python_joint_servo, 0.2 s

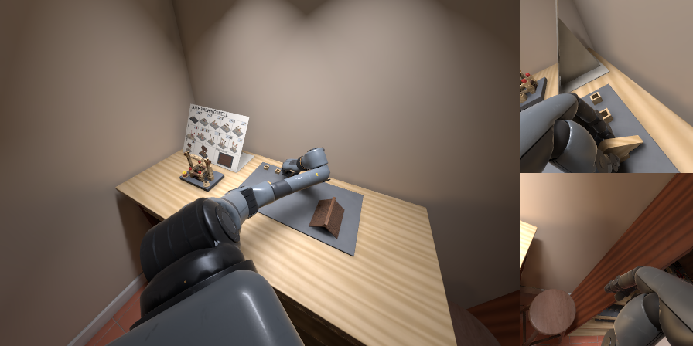R joints 38 75 -10 126 69 -93 48, 540 -275 1139, 0 0 -100, 100 0 0, 96, tips 17 -13 122, 29 106 123, 6 107 125, -18 107 121. L joints 26 43 -15 70 6 -99 123, 570 580 841, 21 16 -97, 46 -89 -4, 9, tips 17 -33 123, 25 -60 124, 6 -57 125, -13 -41 64. Torso joints 633. Base. Head 60 39. Camera 93 74 1399, 39 67 -63, 87 -50 0
right.servo_j([0.665, 1.306, -0.175, 2.201, 1.205, -1.624, 0.832])
right.gripper.move(0.096)
right.move_thumb(0.017, -0.013, 0.122)
right.move_index(0.029, 0.106, 0.123)
right.move_middle(0.006, 0.107, 0.125)
right.move_ring(-0.018, 0.107, 0.121)
left.servo_j([0.446, 0.757, -0.257, 1.220, 0.100, -1.724, 2.140])
left.gripper.move(0.009)
left.move_thumb(0.017, -0.033, 0.123)
left.move_index(0.025, -0.060, 0.124)
left.move_middle(0.006, -0.057, 0.125)
left.move_ring(-0.013, -0.041, 0.064)
torso.move(0.633)
base.move(0.000, 0.000, 0.000)
head.move(1.046, 0.682)

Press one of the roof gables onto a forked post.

left.servo_j([0.445, 0.761, -0.251, 1.230, 0.100, -1.732, 2.136])
left.gripper.move(0.000)
left.move_thumb(0.020, -0.053, 0.116)
left.move_index(0.024, -0.050, 0.122)
left.move_middle(0.006, -0.048, 0.120)
left.move_ring(-0.013, -0.041, 0.061)
